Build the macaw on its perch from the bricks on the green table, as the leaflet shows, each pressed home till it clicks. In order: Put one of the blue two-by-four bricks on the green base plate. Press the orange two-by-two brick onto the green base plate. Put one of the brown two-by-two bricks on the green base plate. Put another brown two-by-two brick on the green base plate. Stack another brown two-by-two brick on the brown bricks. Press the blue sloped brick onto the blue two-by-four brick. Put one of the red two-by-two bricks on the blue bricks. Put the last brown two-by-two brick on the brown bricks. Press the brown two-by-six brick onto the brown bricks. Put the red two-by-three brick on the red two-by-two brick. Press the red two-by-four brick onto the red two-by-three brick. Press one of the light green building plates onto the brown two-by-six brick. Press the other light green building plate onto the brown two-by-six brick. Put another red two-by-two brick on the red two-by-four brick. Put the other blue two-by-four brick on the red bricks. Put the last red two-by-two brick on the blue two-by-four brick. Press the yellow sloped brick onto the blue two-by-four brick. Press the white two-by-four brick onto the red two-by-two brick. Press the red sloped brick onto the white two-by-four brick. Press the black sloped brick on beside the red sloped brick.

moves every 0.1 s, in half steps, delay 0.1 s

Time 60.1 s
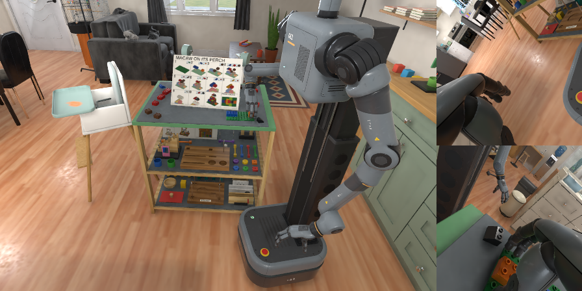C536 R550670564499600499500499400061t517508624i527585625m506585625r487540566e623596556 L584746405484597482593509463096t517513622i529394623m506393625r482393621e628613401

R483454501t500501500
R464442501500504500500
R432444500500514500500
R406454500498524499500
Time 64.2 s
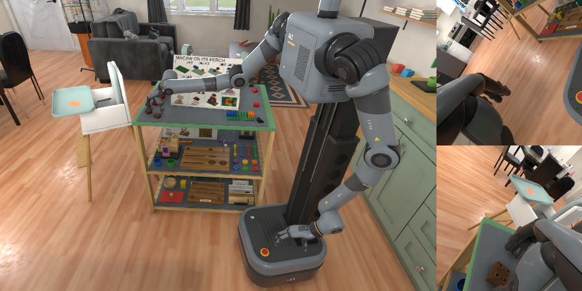C536 R414664558500600500408500540060t516508624i527584625m506585625r487540566e525607537 L584746405484597482593509463096t517513622i529394623m506393625r482393621e628613401

R500514504500502500500
R500522504t500505500i500495500m500495500
R498526503t500504500i500495500m500495500
R499524502t500504500i500495500m500495500
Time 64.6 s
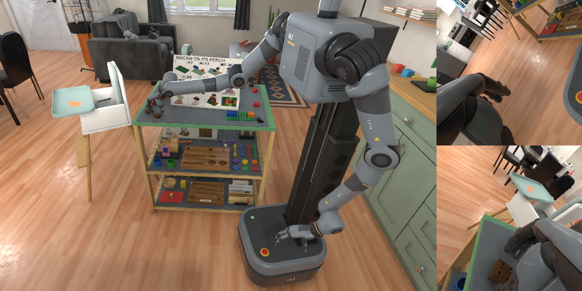C536 R414668559500600500409500541050t517513624i526579625m506579625r487540566e525606537 L584746405484597482593509463096t517513622i529394623m506393625r482393621e628613401

R500518500t500504500i500495500m500495500
Rt500504500i500495500m500495500
Rt500504500i500495500m500495500
R500500500t500504500i500495500m500495500
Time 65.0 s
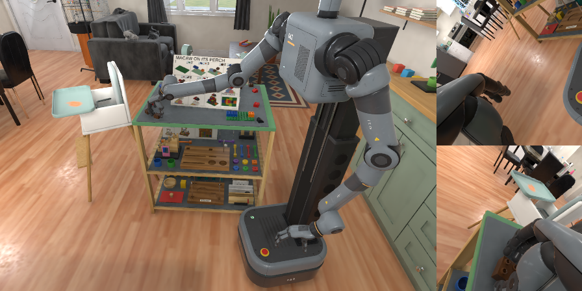C536 R414671559500600500409500541038t517518624i526573625m506573625r487540566e524605536 L584746405484597482593509463096t517513622i529394623m506393625r482393621e628613401

Rt500504500i500495500m500495500
Rt500504500i500495500m500495500
Rt500505500i499495500m500495500
Rt500501500i500499500m500499500
Rt501513497i500494498m500495497r500500499
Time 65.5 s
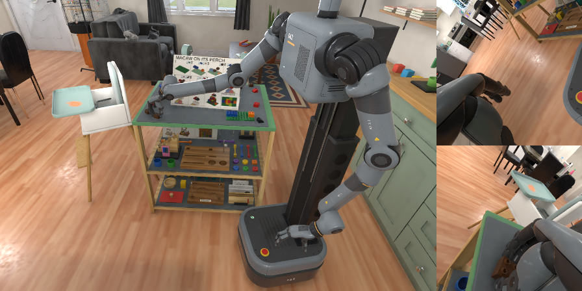C536 R414671559500600500409500541029t517522624i525567625m506567625r487540566e524605536 L584746405484597482593509463096t517513622i529394623m506393625r482393621e628613401

Rt502524493i499489496m500490495r500500497
R500498500t503531489i499485495m500486494
R500488500t503530490r500500497
R502472501t504530490i499484495m500485494r500500497
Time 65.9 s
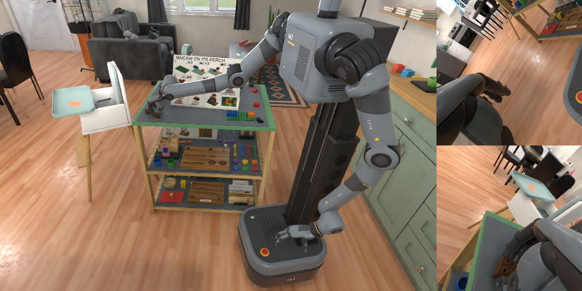C536 R414671559500600500409500541026t516524623i525566624m506566624r487540564e524605536 L584746405484597482593509463096t517513622i529394623m506393625r482393621e628613401

R513446501500504500500r500500497
R528426501500506500500r500500497
R556418502500514500500
R582422504501522498500r500501497
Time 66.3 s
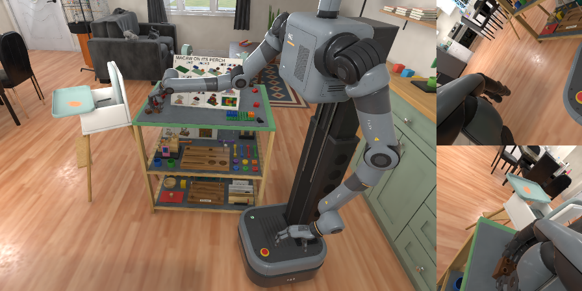C536 R417661559499600500410500543025t516524623i525566624m506566624r487540560e528609537 L584746405484597482593509463096t517513622i529394623m506393625r482393621e628613401

R603442505501528498500e581542499
R612464506501530498500e589536509
R619478506499532497500r500501499e595530522
R618484503499532497500e591524517
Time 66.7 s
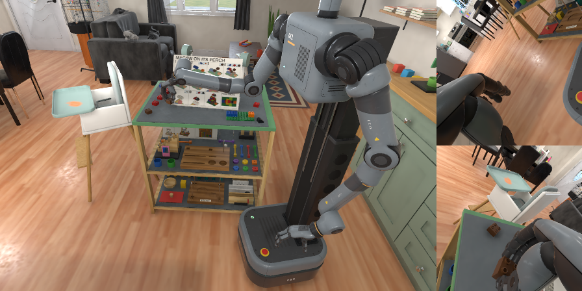C536 R437648560499600501419499559025t516524623i525566624m506566624r487541557e546618538 L584746405484597482593509463096t517513622i529394623m506393625r482393621e628613401

R617490505499530497500e594518516
R609496503500526500500e589510516
R592504501501518498500e579502517
R573510501499512497500e564498514
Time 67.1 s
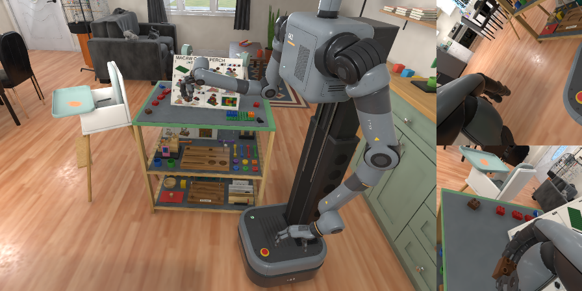C536 R462646560499600500434499575025t516524623i525566624m506566624r487542557e566622542 L584746405484597482593509463096t517513622i529394623m506393625r482393621e628613401

R548510502e545496514
R529508502e530496516
R513504501
hold
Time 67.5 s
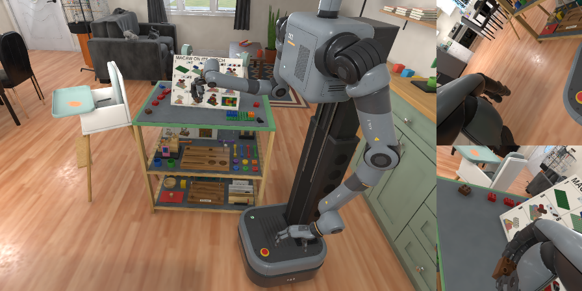C536 R474647561499600500438499578025t516524623i525566624m506566624r487542557e577621545 L584746405484597482593509463096t517513622i529394623m506393625r482393621e628613401

hold
hold
hold
B501500498
B506500489
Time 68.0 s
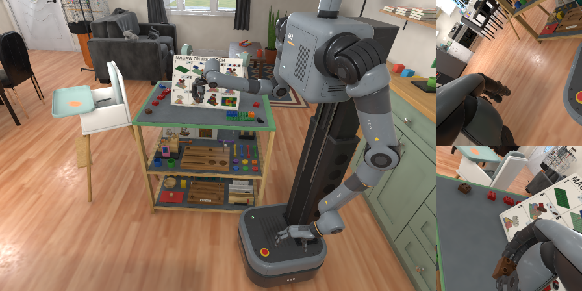C536 R474648561500600500438500578025t516524623i525566624m506566624r487542557e578621545 L584746405484597482593509463096t517513622i529394623m506393625r482393621e628613401

B514500472
R497500501 B523499452
R496502502 B528498440
L494500501 B530498437
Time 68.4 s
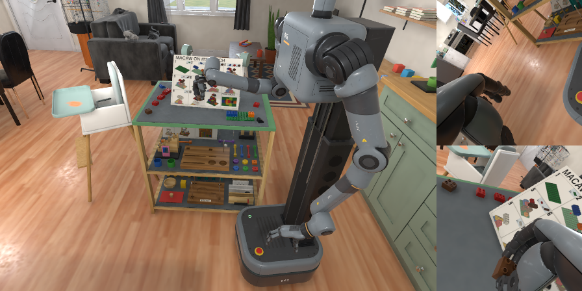C536 R476647570500600500445500583025t516524623i525566624m506566624r487542557e577621546 L571746406482597484589509455096t517513622i529394623m506393625r482393621e618613398

B527498445
B520499459
B510499479
R504498498
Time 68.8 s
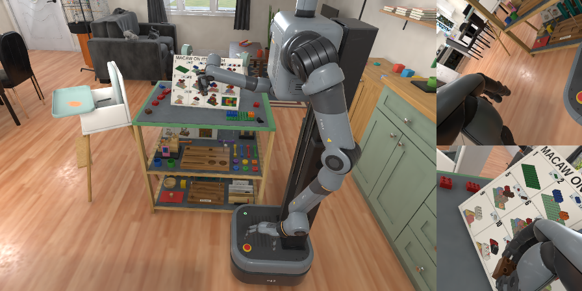C536 R480648586500600500457500590025t516524623i525566624m506566624r487542557e577621547 L551746410480597487582509443096t517513622i529394623m506393625r482393621e594613395

R502498497 L506500499
hold
R498500499
hold
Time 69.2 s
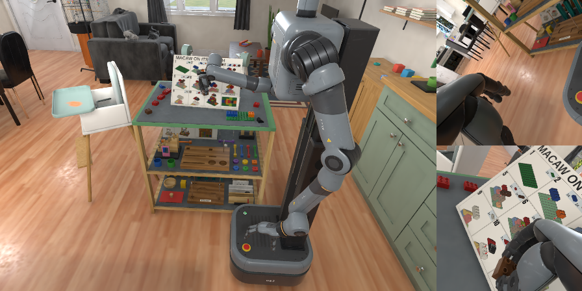C536 R480647586500600500457500590025t516524623i525566624m506566624r487542557e577621547 L551746409480597487582509443096t517513622i529394623m506393625r482393621e593613395

hold
hold
R506496490 B500500500
R514494478
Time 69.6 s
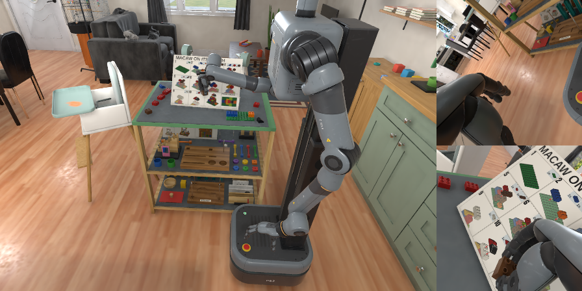C536 R480647586500600500457500590025t516524623i525566624m506566624r487542557e577621547 L551746409480597487582509443096t517513622i529394623m506393625r482393621e593613395

R532496464500506500500e535498486
R555500454500512500500e555490495
R577514456500518500500e572486484
R591524468500524500500e582480483
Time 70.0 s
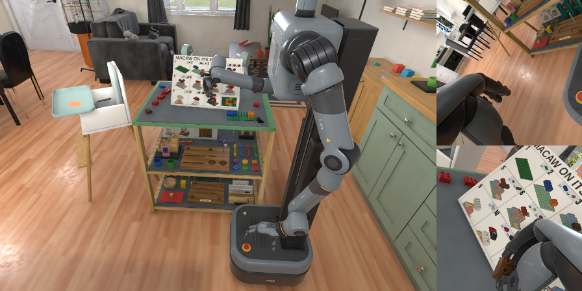C536 R489647577500600500462500593025t516524623i525566624m506566624r487542557e584620545 L551746409480597487582509443096t517513622i529394623m506393625r482393621e593613395

R598526476500530500500e585474485
R602524481500532500500e582468478
R602518484500530500500e581462480
R603516487499530497500e579454483
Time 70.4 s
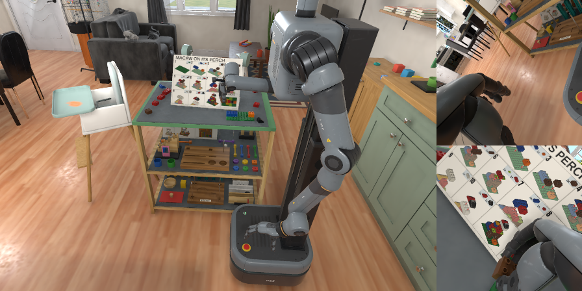C536 R510653572499600500484500599025t516524623i525566624m506566624r487542557e603615541 L551746409480597487582509443096t517513622i529394623m506393625r482393621e593613395

R599520496499526497500e573452477
R592528504500520500500e569450470
R573532508500512500500t505531489m500486495r500501500e555456476
R557532510499506497500e539464487
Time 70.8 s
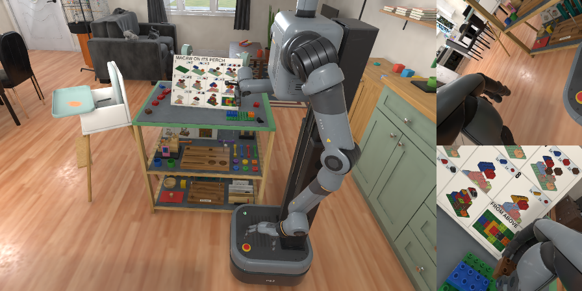C536 R531658572499600500501500600025t516524623i525566624m506566624r487542557e619604535 L551746409480597487582509443096t517513622i529394623m506393625r482393621e593613395

R538524512
R521516508
R510508504
hold
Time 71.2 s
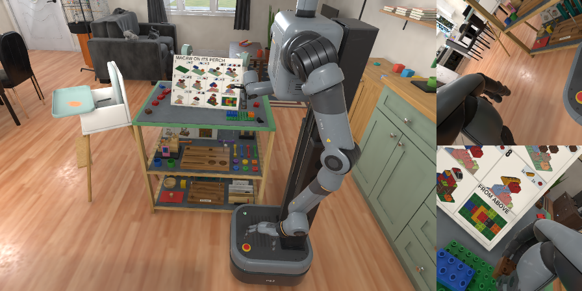C536 R538662573501600500503500600025t517524623i525566624m506566624r486543557e625598533 L551746409480597487582509443096t517513622i529394623m506393625r482393621e593613395

hold
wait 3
R498498499
hold
R498500499
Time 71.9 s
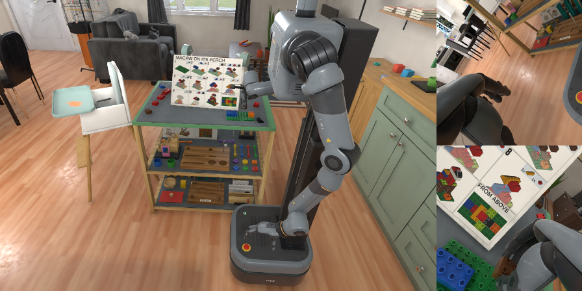C536 R538662573501600500503500600025t517524623i525566624m506566624r486543557e625598533 L551746409480597487582509443096t517513622i529394623m506393625r482393621e593613395

hold
hold
R494512501502498504500
R490524501506494506500
R493530500
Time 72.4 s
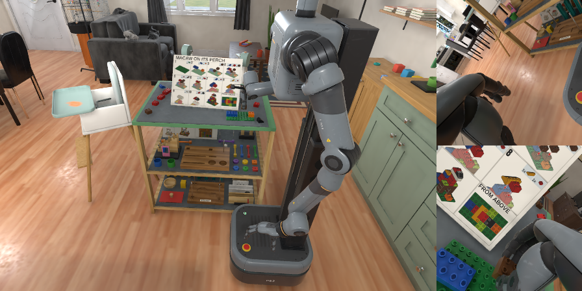C536 R538663573500600500502500600025t517524623i525566624m506566624r486543557e625598533 L551746409480597487582509443096t517513622i529394623m506393625r482393621e593613395

R497528501502498501500
R498522499
R500516496
R503506502
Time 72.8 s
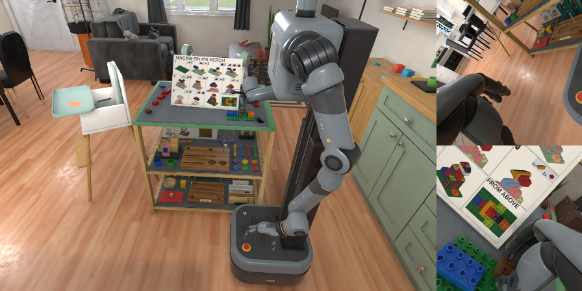C536 R536669573498600503500497600025t517524623i525566624m506566624r486543557e624599534 L551746409480597487582509443096t517513622i529394623m506393625r482393621e593613395

R506500509
R501502506
R492502497
R491500492e494504506
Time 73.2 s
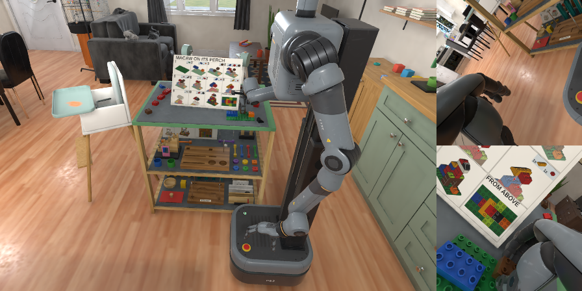C536 R537670574498600503500497600025t517524623i525566625m506566624r486543557e624599534 L551746409480597487582509443096t517513622i529394623m506393625r482393621e593613395

R494498491
R501500498
R507502504
R510502506
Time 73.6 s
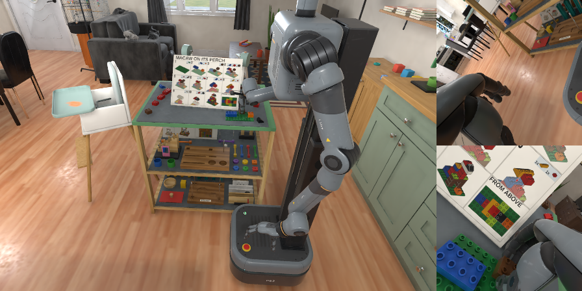C536 R536670573498600503500497600025t517524623i525566625m506566624r486543557e624600534 L551746409480597487582509443096t517513622i529394623m506393625r482393621e593613395

R508500503
R499500502
R492502502t502530490i499483495
hold
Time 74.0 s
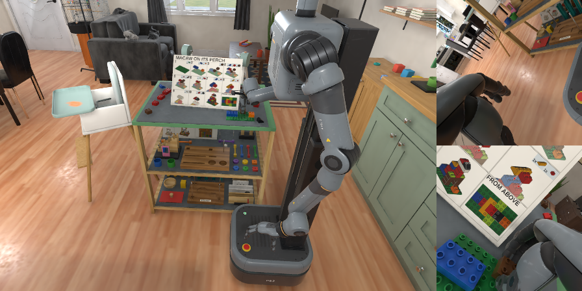C536 R537670574498600502500498600025t517524623i525566625m506566624r486543557e624599534 L551746409480597487582509443096t517513622i529394623m506393625r482393621e593613395

R498504499
R500510500
R500518500
R500520500
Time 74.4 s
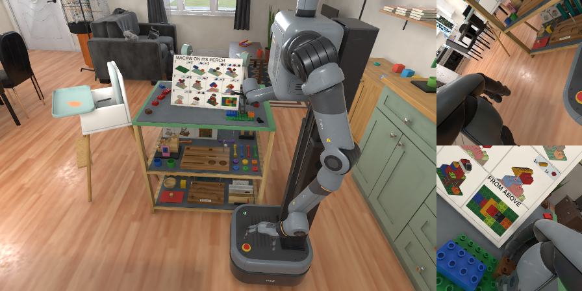C536 R537670574498600503500497600025t517524623i525566625m506566624r486543557e624600534 L551746409480597487582509443096t517513622i529394623m506393625r482393621e593613395

R500516500
R500518500
R500516500
R500510500
R500502500
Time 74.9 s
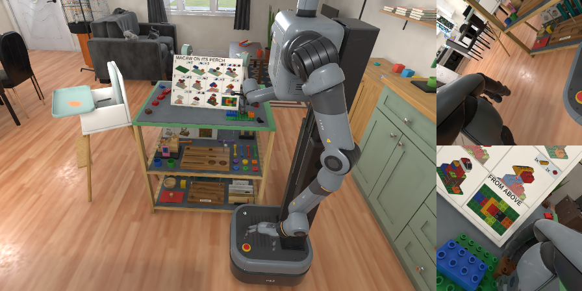C536 R536671574498600503500497600025t516524623i525566625m506566624r486543557e624600534 L551746409480597487582509443096t517513622i529394623m506393625r482393621e593613395

R500500500
hold
hold
Rt502516496i499492498m500492497
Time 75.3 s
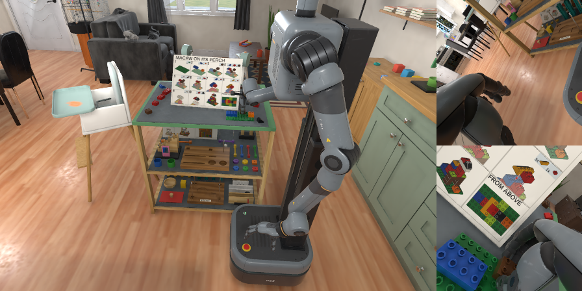C536 R537671574498600503500497600025t516524623i525566625m506566624r486543557e624600534 L551746409480597487582509443096t517513622i529394623m506393625r482393621e593613395

Rt500499500i500499500m500499500
Ri500501500m500501500
Rt500499500i500502500m500502500
Rt500499500i500502500m500502500
Rt500498500i500502500m500502500
Rt500492500i501508500m500508500r500499504
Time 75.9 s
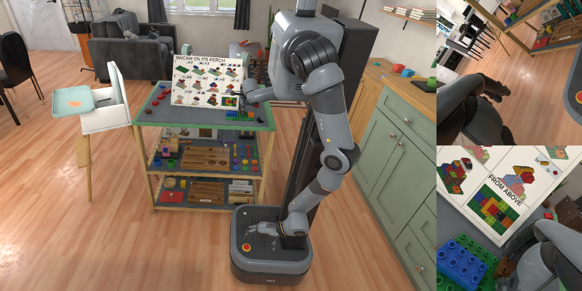C536 R536671574498600503500497600031t516521624i526569625m506569625r486543557e624600534 L551746409480597487582509443096t517513622i529394623m506393625r482393621e593613395

Rt500489500i501513500m500513500r500499505
R500500500t500489500i501513500m500514500r500499505
Rr500499505
Rr500499504
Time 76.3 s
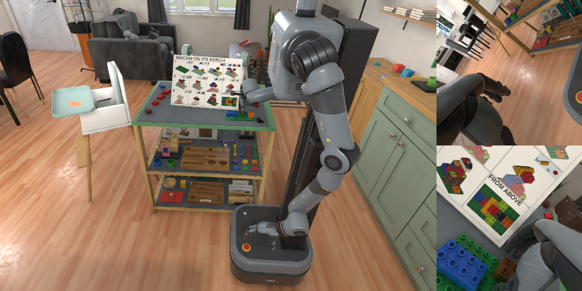C536 R537671574498600503500497600054t516512624i527583625m506583625r487542562e624600534 L551746409480597487582509443096t517513622i529394623m506393625r482393621e593613395

Rt501495500m500501500r500499504
hold
hold
R500494500t500496500
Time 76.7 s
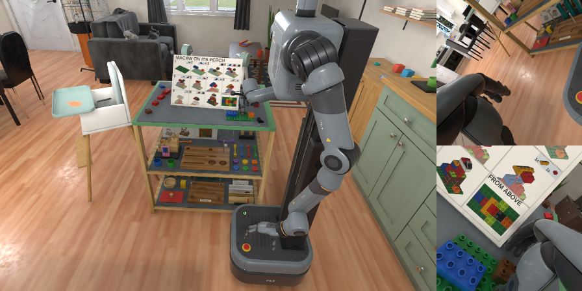C536 R537671574498600502500498600058t517510624i527584625m506585625r487540567e624600534 L551746409480597487582509443096t517513622i529394623m506393625r482393621e593613395

R500482500t500496500
R501460506t500499500
R505438515t500501500e515484510
R525436525t500502500
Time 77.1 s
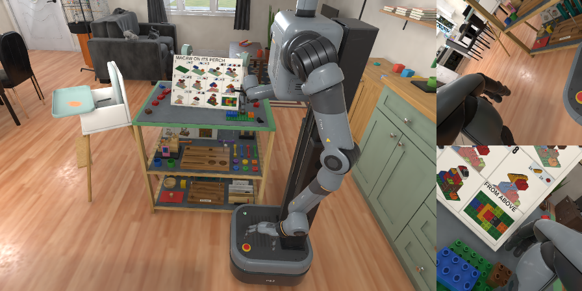C536 R537665575498600502500498600061t517507624i527584625m506585625r487540567e625599534 L551746409480597487582509443096t517513622i529394623m506393625r482393621e593613395

R556456531498498499500
R567482551498496499500
R552502582e526456523
R531512609499496497500e505482548
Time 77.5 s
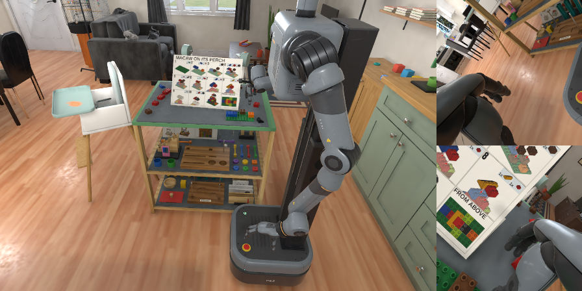C536 R548657584498600501498499600060t517508624i527584625m506585625r487540567e633588534 L551746409480597487582509443096t517513622i529394623m506393625r482393621e593613395

R512512621e492498558
R501508619500498500500e482504562
R495506613500498500500e477506563
R493504597501498498500
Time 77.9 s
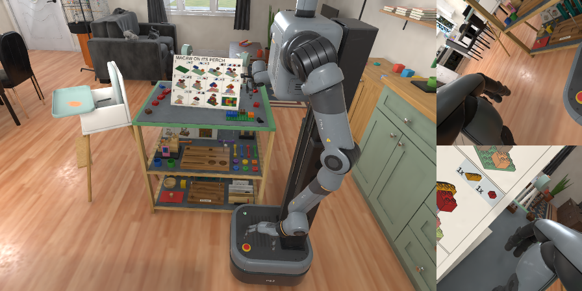C536 R550660609499600500496500600059t517508624i527584625m506585625r487540567e632586546 L551746410480597487582509443096t517513622i529394623m506393625r482393621e593613395

R491500582501498498500
R493500560
R495502537500500500500
R499500521
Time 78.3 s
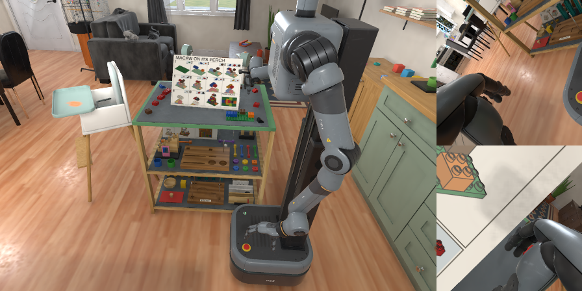C536 R548660625500600500495500600059t517509624i527584625m506585625r487540567e627588557 L551746409480597487582509443096t517513622i529394623m506393625r482393621e593613395

hold
hold
hold
hold
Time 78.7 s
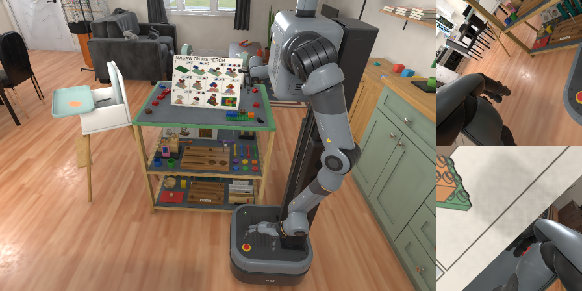C536 R548660627500600500495500600059t517509624i527584625m506585625r487540567e626588558 L551746409480597487582509443096t517513622i529394623m506393625r482393621e593613395

hold
hold
R501502498
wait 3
R500496500e502490504 L500496500
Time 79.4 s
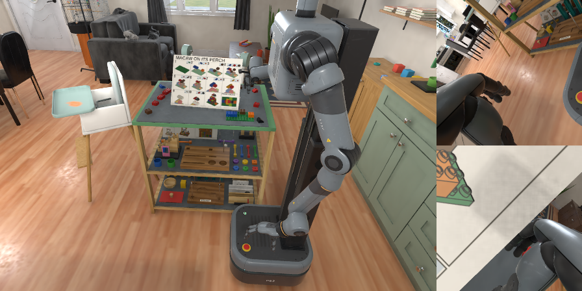C536 R548660626500600500495500600059t517509624i527584625m506585625r487540567e626588558 L551746409480597487582509443096t517513622i529394623m506393625r482393621e593613395

R500484500e502478504 L500484500e500484500
R500466500e502466501 L500468500e501468498
R500452500e502458501 L500454500e508454495
R500448500e503456499 L500448500e513450494
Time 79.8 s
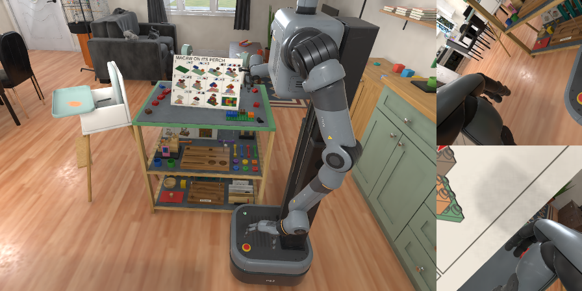C536 R548656626500600500495500600059t517509624i527584625m506585625r487540567e626584558 L551742409480597487582509443096t517513622i529394623m506393625r482393621e593610395

R500456500e500458500 L500454500e506454499
R502460501e500458500 L500458500e500458500
R500460500e500460500 L500460500e497460501
R500460500e500460500 L500462500e496462502
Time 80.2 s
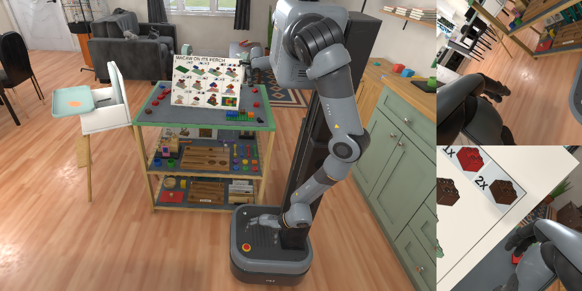C536 R548647626500600500495500600059t517509624i527584625m506585625r487540567e627575558 L551732410480597487582509443096t517513622i529394623m506393625r482393621e595600394

R500472500e497464501 L500472500e486470508
R500488500e497480501 Le486484508
hold
L500500500
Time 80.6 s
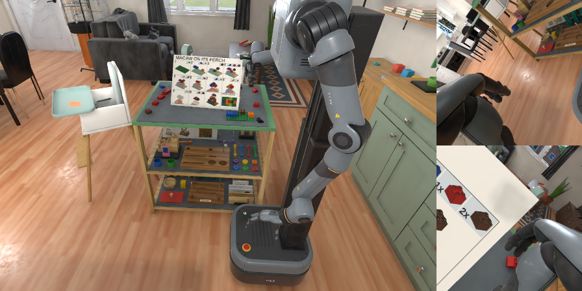C536 R549640626500600500495500600059t517509624i527584625m506585625r487540567e626567558 L551726409480597487582509443096t517513622i529394623m506393625r482393621e593593395

hold
hold
R502488508
R505480522
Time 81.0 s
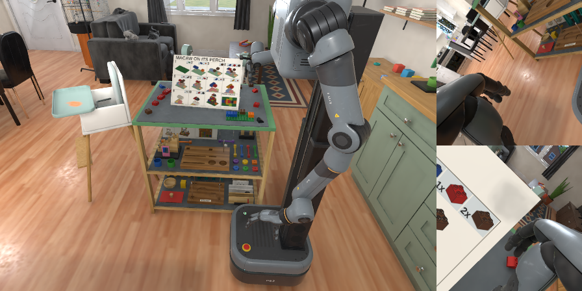C536 R548641626500600500495500600059t517509624i527584625m506585625r487540567e626568558 L551726409480597487582509443096t517513622i529394623m506393625r482393621e593593395

R510472549500498500500
R517468574e489500517
R524478600500498500500e480506525
R528492614500498500500e472496544
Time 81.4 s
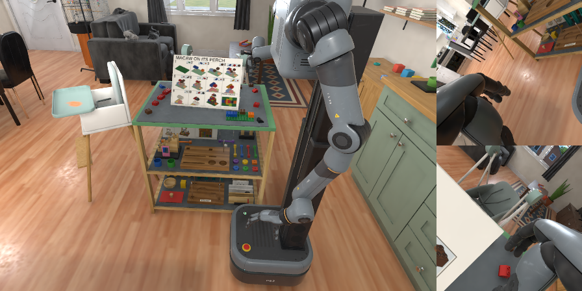C536 R551635636500600500494500600059t517509624i527584625m506585625r487540567e625566561 L551726409480597487582509443096t517513622i529394623m506393625r482393621e593593395

R527498623500498500500e467488557
R526506620500496500500e461488558
R524534609e451502552
R520564588503498499500
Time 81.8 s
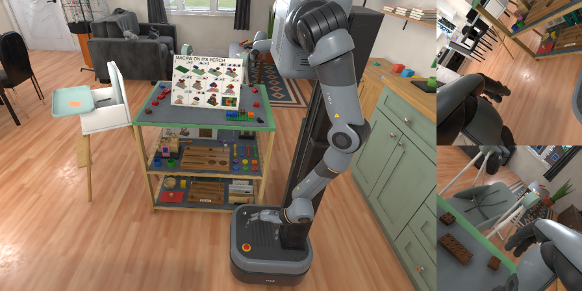C536 R556635662500600499492501600059t517509624i527584625m506585625r487540567e618564572 L551726409480597487582509443096t517513622i529394623m506393625r482393621e593593395

R516590562503498499500
R509602539
R505594522501498498500
R504576512
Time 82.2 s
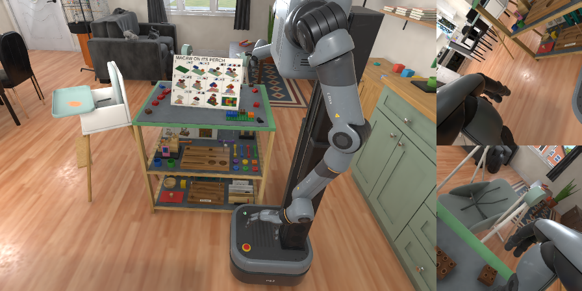C536 R560652677500600499491501600059t517509624i527584625m506585625r487540567e605571579 L551726409480597487582509443096t517513622i529394623m506393625r482393621e593593395

R503552507
R501532503
R500514500
R500504500
